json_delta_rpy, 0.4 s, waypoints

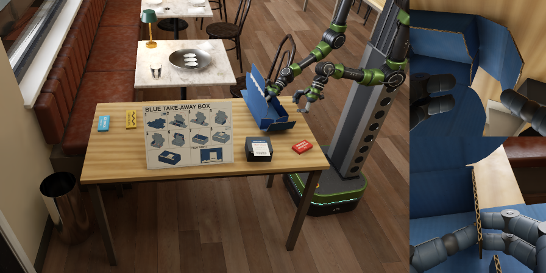R 575 -109 41, 85 -11 -51, -9 -99 6, 0, tips 0 -6 127, 12 8 131, -12 8 129. L 473 178 172, 45 -27 -85, 13 96 -24, 43, tips 0 31 129, 12 -29 131, -12 -29 130. Base. Camera 1266 1472 1173, -18 -74 -65, -98 21 3

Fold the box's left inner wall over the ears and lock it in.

{"right": {"position": {"x": -5.7, "y": -2.1, "z": -13.4}, "rotation": {"roll": 0.4, "pitch": -0.4, "yaw": -0.5}, "thumb": {"thumb_x": 0.0, "thumb_y": 9.8, "thumb_z": -5.6}, "index": {"index_x": 0.0, "index_y": -9.7, "index_z": -6.0}, "middle": {"middle_x": 0.0, "middle_y": -10.1, "middle_z": -4.2}}, "left": {"position": {"x": -0.1, "y": 25.8, "z": 13.2}, "rotation": {"roll": -3.5, "pitch": -2.7, "yaw": -1.4}, "grip": 0.35, "thumb": {"thumb_x": 0.0, "thumb_y": 0.6, "thumb_z": 0.2}, "index": {"index_x": 0.0, "index_y": -0.2, "index_z": -0.1}, "middle": {"middle_x": 0.0, "middle_y": -0.4, "middle_z": 0.7}}, "base": {"forward": -0.1, "left": 0.0, "turn_left": 0.0}}
